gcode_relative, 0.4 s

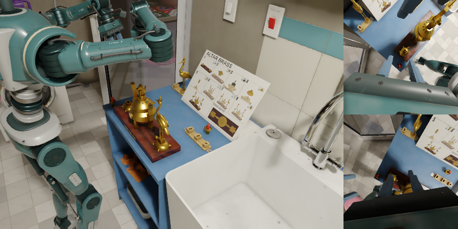R 489 -157 324, 29 13 -95, 45 -89 1, 40. L 428 -28 320, 10 -38 -92, -96 -26 0, 42. Base. Camera -263 -976 786, 60 54 -59, 68 -74 2

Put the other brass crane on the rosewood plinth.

T1 G91 G1 X95.7 Y-1.4 Z-26.1 A0.8 B-1.5 C-16.5 S40.4
